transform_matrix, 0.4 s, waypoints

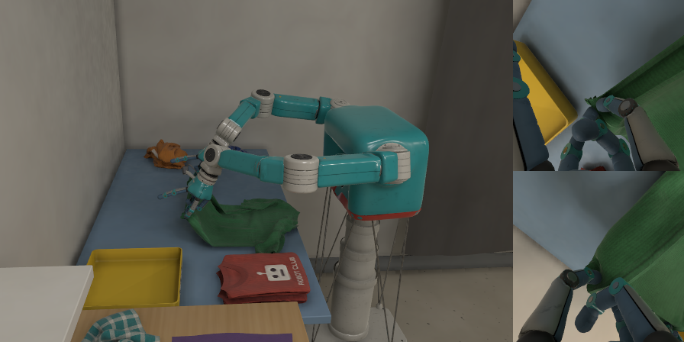R 633 -45 134, 56 -1 -83, 1 100 0, 3, tips 0 -4 120, -17 0 79, 0 12 124, -98 0 106. L 656 165 106, 45 -1 -89, -3 -100 -1, 2, tips 0 6 122, 99 0 106, 0 -9 124, 17 0 79. Base. Camera 635 1449 786, -14 -91 -38, -99 13 4
right matrix: -0.831 0.014 0.557 0.633 0.011 1.000 -0.009 -0.045 -0.557 -0.001 -0.831 0.134; gripper: 0.003; thumb: 0.000 -0.004 0.120; index: -0.017 0.000 0.079; middle: 0.000 0.012 0.124; ring: -0.098 0.000 0.106
left matrix: 0.891 -0.028 0.453 0.656 -0.028 -1.000 -0.006 0.165 0.453 -0.007 -0.892 0.106; gripper: 0.002; thumb: 0.000 0.006 0.122; index: 0.099 0.000 0.106; middle: 0.000 -0.009 0.124; ring: 0.017 0.000 0.079
base: 0.000 0.000 0.000

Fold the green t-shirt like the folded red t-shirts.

right matrix: -0.809 0.013 0.587 0.584 0.011 1.000 -0.007 -0.063 -0.587 0.000 -0.809 0.185; gripper: 0.000; thumb: 0.000 -0.001 0.118; index: -0.017 0.000 0.080; middle: 0.000 0.001 0.118
left matrix: 0.850 -0.021 0.526 0.601 -0.024 -1.000 -0.002 0.148 0.526 -0.010 -0.850 0.169; gripper: 0.000; thumb: 0.000 0.000 0.118; index: 0.098 0.000 0.106; middle: 0.000 -0.003 0.120; ring: 0.017 0.000 0.080
